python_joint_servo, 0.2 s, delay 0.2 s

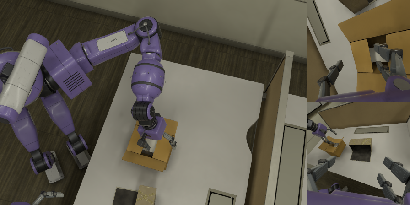R joints 82 52 -3 109 -87 91 17, 607 -52 295, 20 75 -63, 73 -54 -42, 128. L joints -44 102 77 123 -100 75 -6, 500 416 142, 29 19 -94, -69 -64 -34, 100. Torso joints 294. Camera 982 99 1605, -41 23 -88, 49 87 1
right.servo_j([1.438, 0.908, -0.052, 1.901, -1.524, 1.594, 0.297])
right.gripper.move(0.128)
left.servo_j([-0.771, 1.788, 1.346, 2.151, -1.741, 1.307, -0.108])
left.gripper.move(0.100)
torso.move(0.294)

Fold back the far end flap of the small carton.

left.servo_j([-0.801, 1.815, 1.263, 2.112, -1.829, 1.200, -0.089])
